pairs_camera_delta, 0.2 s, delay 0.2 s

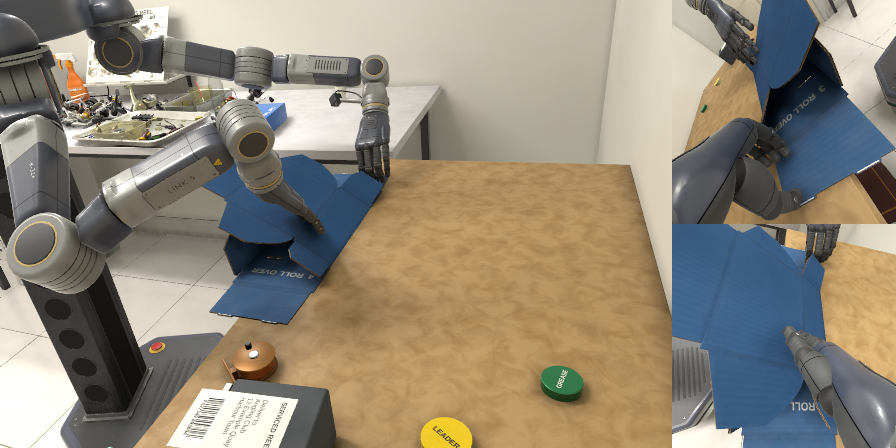R -123 24 896, -31 85 43, 66 -13 74, 30, tips 56 104 74, 27 143 97, 4 154 101, -18 145 98, -40 122 85. L 89 -113 1201, 24 89 39, 33 -46 83, 42, tips 14 -18 124, 21 -75 126, 4 -75 125, -13 -76 122, -27 -78 109. Base. Camera 1246, -12 -88 -46

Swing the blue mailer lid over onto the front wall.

R: position x=-3 y=+7 z=+3 rotation rx=-1.8 ry=-2.4 rz=+1.8 grip=-15 thumb thumb_x=+0 thumb_y=+0 thumb_z=+0 index index_x=-2 index_y=-7 index_z=+6 middle middle_x=+3 middle_y=-10 middle_z=+10 ring ring_x=+0 ring_y=+0 ring_z=+0 | L: position x=+0 y=+17 z=+11 rotation rx=-0.5 ry=-0.4 rz=+0.8 grip=-3 thumb thumb_x=+6 thumb_y=-3 thumb_z=+1 index index_x=+0 index_y=+0 index_z=+1 middle middle_x=+0 middle_y=+0 middle_z=+0 ring ring_x=+0 ring_y=+0 ring_z=+0 little little_x=+0 little_y=+0 little_z=+0 | base forward=+0 left=+0 turn_left=+0.0
